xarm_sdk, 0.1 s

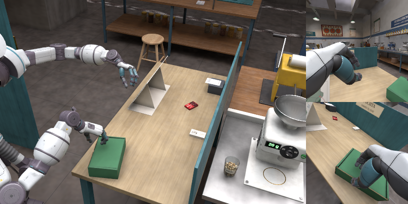R 638 18 903, -3 17 -98, 99 17 0, 45, tips 22 25 154, 30 91 155, 6 90 155. L 768 363 1081, 25 -71 -66, -81 22 -54, 24, tips 21 -36 153, 30 -80 154, 6 -80 155. Base. Camera 1078 -1207 2135, -8 80 -60, 99 12 3
right.set_servo_cartesian([638.1, 17.8, 902.5, -179.7, -10.0, 99.7])
right.set_gripper_position(323)
right.move_thumb(21.6, 25.2, 153.5)
right.move_index(29.8, 91.1, 154.7)
right.move_middle(6.0, 90.5, 154.7)
left.set_servo_cartesian([768.5, 363.5, 1080.6, -140.8, -31.5, -128.0])
left.set_gripper_position(172)
left.move_thumb(21.3, -35.7, 152.9)
left.move_index(29.8, -80.4, 154.4)
left.move_middle(5.8, -80.0, 154.6)
base.move(0.0, 0.0, 0.0)

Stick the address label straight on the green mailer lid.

right.set_servo_cartesian([638.4, 17.8, 903.4, -179.8, -10.0, 99.7])
right.set_gripper_position(321)
right.move_thumb(21.1, 24.9, 153.4)
right.move_middle(6.0, 90.7, 154.8)
left.set_servo_cartesian([785.3, 394.5, 1110.0, -141.9, -27.8, -125.0])
left.set_gripper_position(176)
left.move_thumb(21.2, -35.4, 153.0)
left.move_index(29.8, -80.6, 154.3)
left.move_middle(6.0, -80.4, 155.2)
base.move(0.1, 0.1, 0.0)
